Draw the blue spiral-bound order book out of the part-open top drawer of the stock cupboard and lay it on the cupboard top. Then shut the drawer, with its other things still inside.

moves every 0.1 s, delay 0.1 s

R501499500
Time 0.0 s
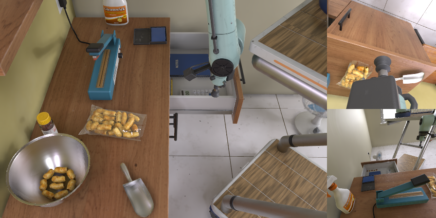C549 R535666407496600501555503416040e525524397

R501501506500498500500
R500504516501494500500
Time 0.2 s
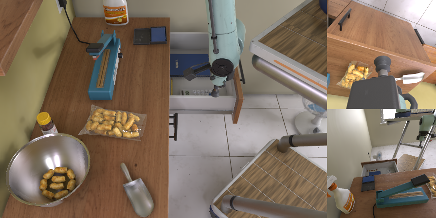C549 R535666407496600501555503416040e525524398

R499507529501490499500
R498510541501486499500
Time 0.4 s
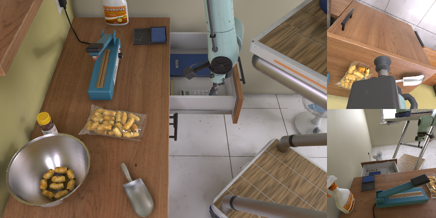C549 R534667412496600501560503420040e524526400

R498513548501484499500
R499514550502483499500
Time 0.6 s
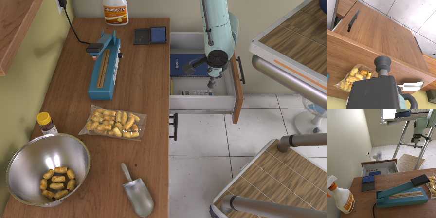C549 R534670422497600502569503427040e521528408

R498513551502482499500
R498513551502482499500e494516533
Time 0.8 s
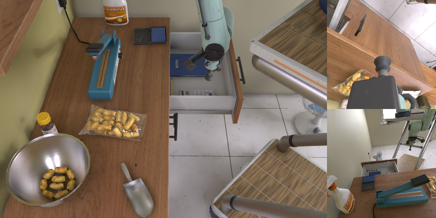C549 R533673433498600503578503438040e518532416

R497514551502482499500e495516533
R497514551502482499500e497516534
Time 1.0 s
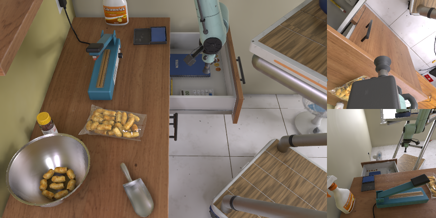C549 R532677448499600504588503452040e516537428

R498513551502483499500e499516534
R498513551502483499500e500516534
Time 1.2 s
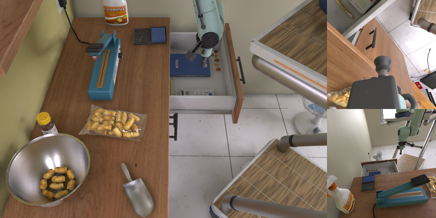C549 R531680456499600505592503462040e516539432

R498513551502482499500e502516534
R498513551502482499500e504516535
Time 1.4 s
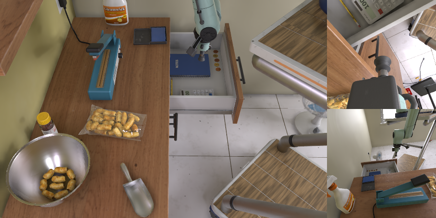C549 R530684471499600506598502478040e516544444

R498513551502482499500e505517535
R497513551501483499500e507516534
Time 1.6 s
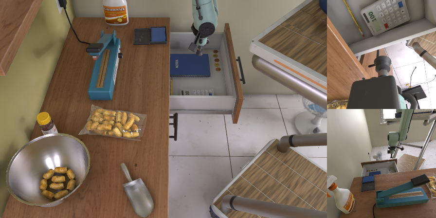C549 R530686480499600507599501489040e517546448

R498514551501483499500e509518535
R498516550502483500500e511519535
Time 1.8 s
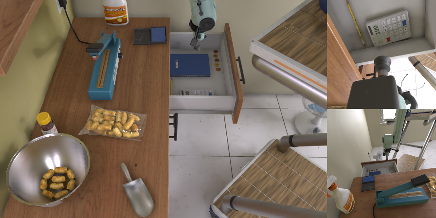C549 R529691494500600508600500505040e519552460

R498520547502483500500
R498524544502484499500
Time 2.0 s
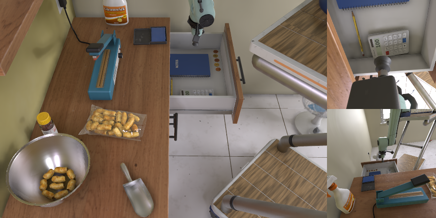C549 R528695505499600509598500519040e522557468

R498528540502485499500
R498533536502487499500
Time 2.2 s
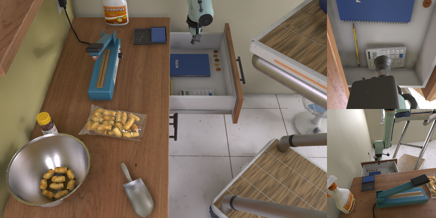C549 R527702514499599510595498530040e526564475

R499536531501489500500
R499537526501490500500
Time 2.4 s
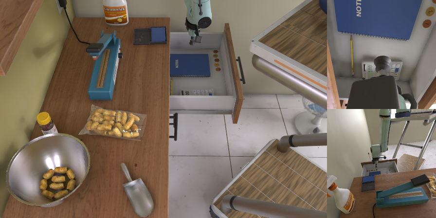C549 R527708520499599511593497537040e527568478

R499531519501492500500
R500522512501494500500
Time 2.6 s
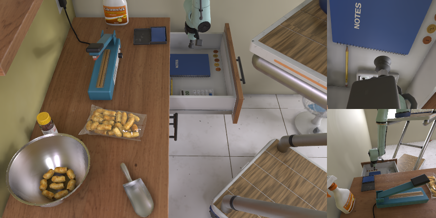C549 R527717525498599511590497544040e532577484

R500512506
R499504502
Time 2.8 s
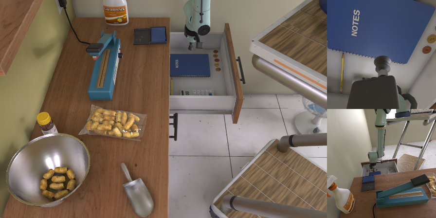C549 R527721528498599512588496547040e536582487

hold
hold
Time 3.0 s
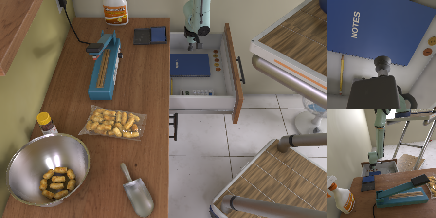C549 R526722528498599512588497547040e536584488

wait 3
R500498499
hold
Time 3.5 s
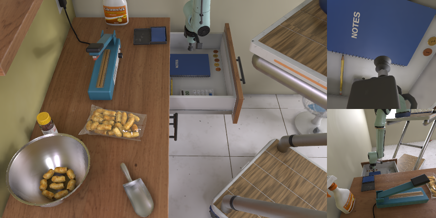C549 R526721528498599512588497547040e536584488

R501498499
hold
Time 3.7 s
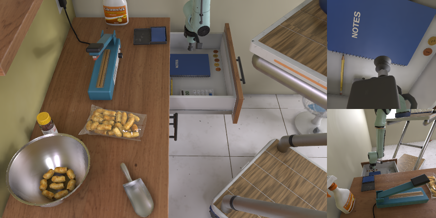C549 R526721528498599512588497547040e536583487

R500499499
R500501499500500500460
R498510500
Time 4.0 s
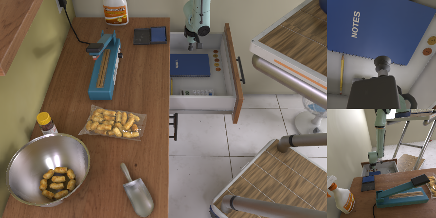C549 R526721528498599512588497547040e536584487

R496521502
R495532503
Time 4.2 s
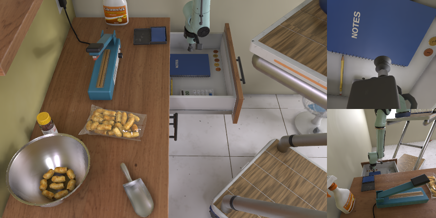C549 R526725528498599512588496547000e539589489

R494537502
R497535502
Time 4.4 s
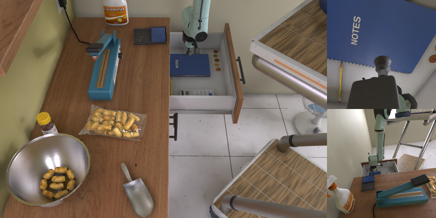C549 R525730529498599512588496547000e541593490

R499528501e524534505
R500520500e518525502
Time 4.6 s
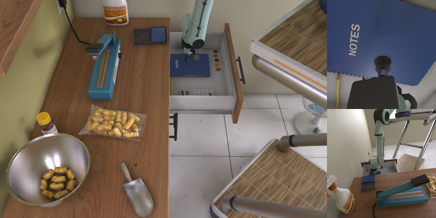C549 R524739529498599512588496547000e547602492

R500512500e512516500
R500505500e506508500
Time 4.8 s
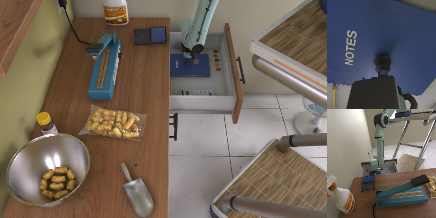C549 R524744529498599512588496547000e552608492

R501500499e500501499
R502495498e492492498
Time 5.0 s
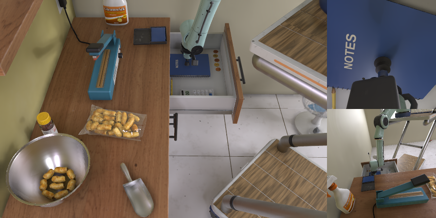C549 R524745530498599512588497547000e553610493

R504488499e486484497
R504481500e481477496
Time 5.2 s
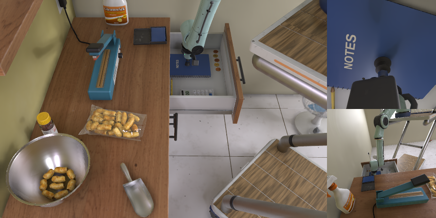C549 R524744529498599511588497547000e552609493

R505479500e481476495
R505481500e485481496
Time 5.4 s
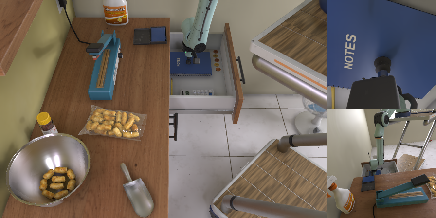C549 R525741529497599512588497547000e548604492

R504486499e490487497
Re495494498
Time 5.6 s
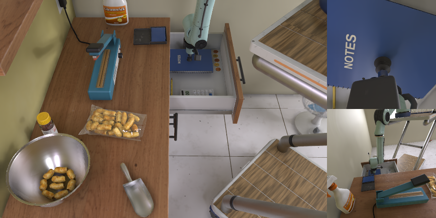C549 R526737529497599512588497547000e545600491

R500497500
hold
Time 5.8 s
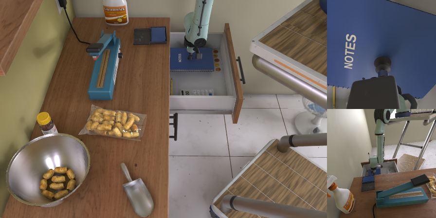C549 R527735529498599512588497547000e544598490

hold
R507493499
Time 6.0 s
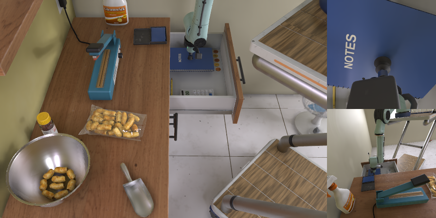C549 R527735529498599512588497547000e544598490

R515486499
R519475499
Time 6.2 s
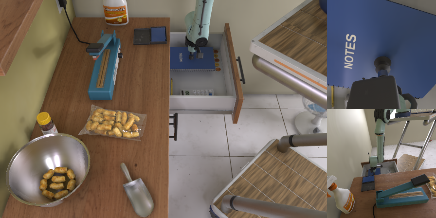C549 R530733529497599512588497547000e542595489

R518465499500501500500
R511456500
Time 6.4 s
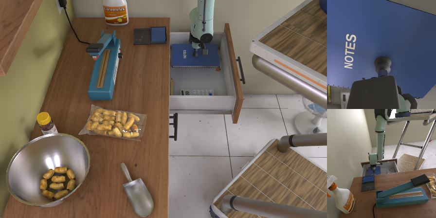C549 R533728529497599512588497547000e540592489

R504451500
R500449499500499500500
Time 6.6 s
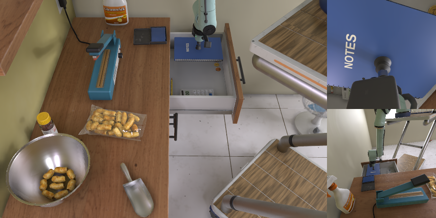C549 R535718529497599512589497546000e536583488

R497452497500497500500
R491465492500491499500
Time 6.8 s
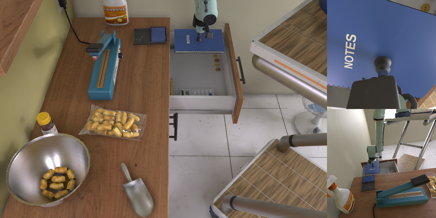C549 R534704528497599512588497548000e533567488

R484479487500485499500e487483483
R482489485500482500500e486494479
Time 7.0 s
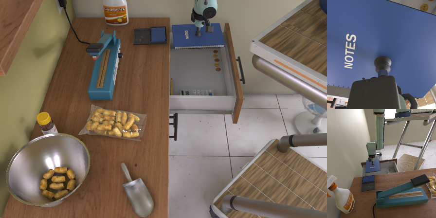C549 R532700526497599511584496555000e533564487

R481496484500482501500e488499481
R481498484500482501500e489501482
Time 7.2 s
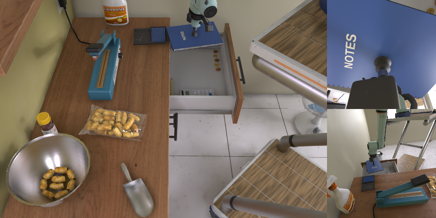C549 R527699522494599510573497569000e528562480

R481498484501481500500e490502483
R481498484501481500500e491501483
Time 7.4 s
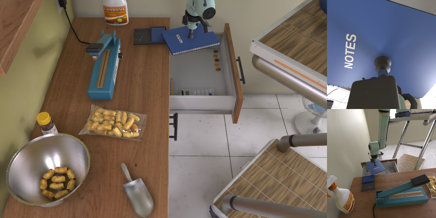C549 R524699520493599510565497576000e527562478

R481498484500482500500e492502484
R481499484500482500500e492502485
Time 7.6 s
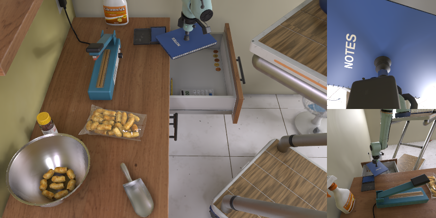C549 R519699516492599509552496585000e525562474

R481498484500481500500e493502485
R482498484500481501500
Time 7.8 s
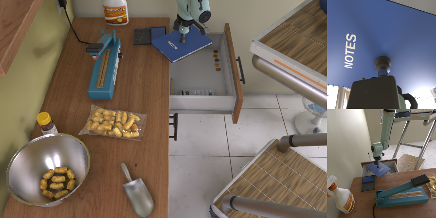C549 R514699511491599507536496593000e522563469

R482498485500482501500
R481498484500482500500
